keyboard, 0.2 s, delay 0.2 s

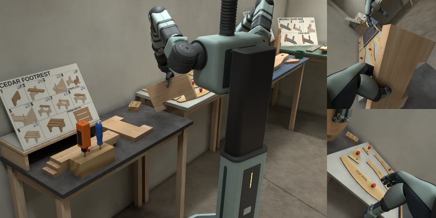R 299 614 2044, 0 100 0, -70 0 71, 79, tips 13 -7 104, 17 85 105, 3 85 105, -11 86 102. L 42 638 1898, -3 99 -11, -43 -11 -90, 20, tips 11 -23 104, 18 -55 105, 3 -55 105, -10 -55 102. Base. Camera 832, 1 38 92, 100 -2 0

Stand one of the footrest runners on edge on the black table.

L> a1 f13 w5 i2 e4 x15
